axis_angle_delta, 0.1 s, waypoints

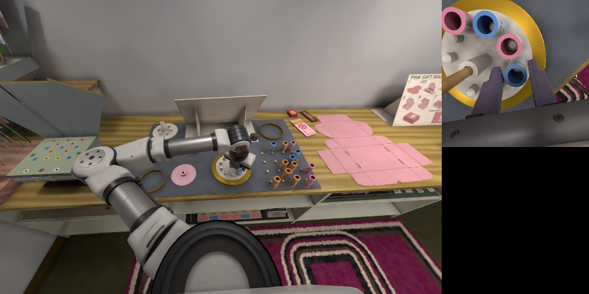R 607 -105 90, 21 -15 -96, -58 -82 0, 31. Base. Head -3 48. Camera 249 -4 616, 67 -3 -74, -5 -100 0

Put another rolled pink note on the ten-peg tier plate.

position: -0.1 0.0 1.8; gripper: 3.6
base: 0.0 0.0 0.0
head: -0.6 0.2
